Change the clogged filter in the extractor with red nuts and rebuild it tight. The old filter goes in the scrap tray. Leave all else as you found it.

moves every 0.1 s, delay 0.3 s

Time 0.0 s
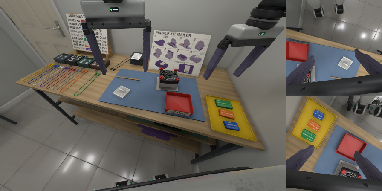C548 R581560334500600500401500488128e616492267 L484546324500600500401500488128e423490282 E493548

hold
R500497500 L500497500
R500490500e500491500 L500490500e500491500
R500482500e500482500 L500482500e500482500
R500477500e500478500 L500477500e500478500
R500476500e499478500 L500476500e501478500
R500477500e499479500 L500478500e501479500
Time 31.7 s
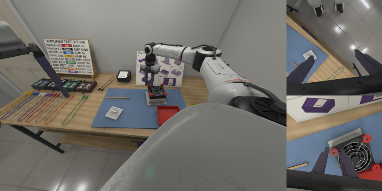C543 R512612398500600500583500444034e563539343 L429548290500600500430500428128e408492219 E453543

R500500500500555500500
R500501500499555500500e498498501
R500500500499554500500
R500499500500554500500
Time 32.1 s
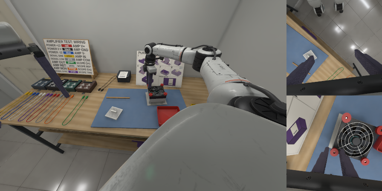C543 R512612398500600501503501400034e563539343 L429548290500600500430500428128e408492219 E453543

R500500500500555500500
R500500500500555500500
R500500500500555500500e499499501
R500500500500555500500
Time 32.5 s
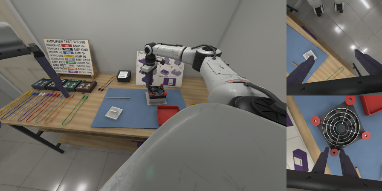C543 R512612398500600500436500423034e563539343 L429548290500600500430500428128e408492219 E453543

R500500500500555500500
R500501499500554500500e501497500
R500500500500554500500
R500499500500555500500
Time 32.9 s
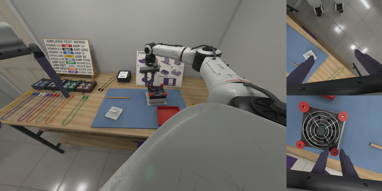C543 R512612398500600500400500496034e563539343 L429548290500600500430500428128e408492219 E453543

R500500500500555501500
R500501500500555501500
R500500500500553500500
R500500500500546500500e499499501
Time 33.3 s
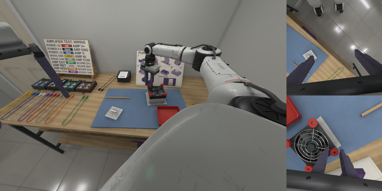C543 R512612397500600500430500571034e563538343 L429548290500600500430500428128e408492219 E453543

R500500500500537500500
R500500500500522500500
hold
hold
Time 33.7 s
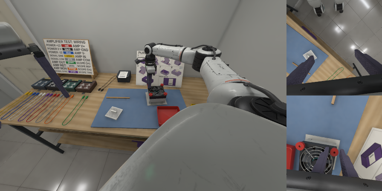C543 R512612398500600500497500600034e563539343 L429548290500600500430500428128e408492219 E453543

R500500500500499500466
hold
hold
hold
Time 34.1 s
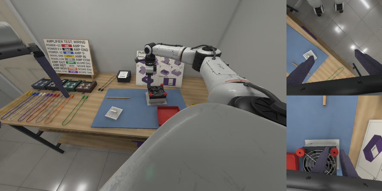C543 R512612398500600500509500600034e563539343 L429548290500600500430500428128e408492219 E453543

hold
hold
R500500500500498500500
R500500500500485500500
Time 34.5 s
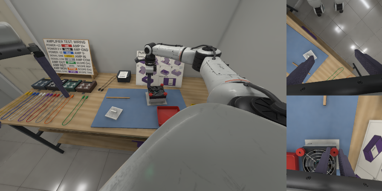C543 R512612398500600500509500600025e563539343 L429548290500600500430500428128e408492219 E453543

R500500500500470500500
R500500500500458500500e499498501
R500500500500450500500
R500500500500446500500
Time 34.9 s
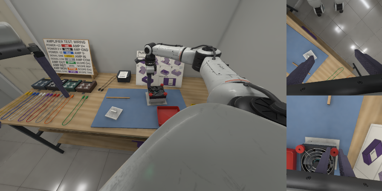C543 R512612398500600500493500600025e563539343 L429548290500600500430500428128e408492219 E453543

R500500500500445500500
R500500500500445500500
R500500500500445500500e499497501
R500500500500445500500
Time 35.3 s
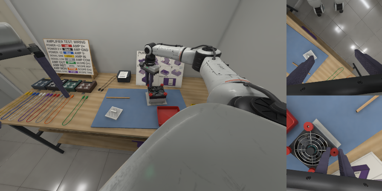C543 R512612398500600500426500567025e563539343 L429548290500600500430500428128e408492219 E453543

R500500500500445500500
R501500500500446500500
R501500500500446500500
R501500500500445500500e501497500
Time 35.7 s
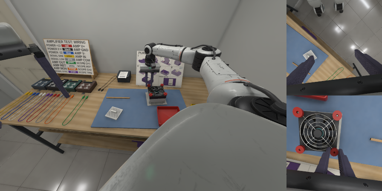C543 R512612398500600500401500490025e563539343 L429549290500600500430500428128e408492219 E453543

R501500500500445500500
R501500500500445500500
R501500500500445500500
R501500500500445500500
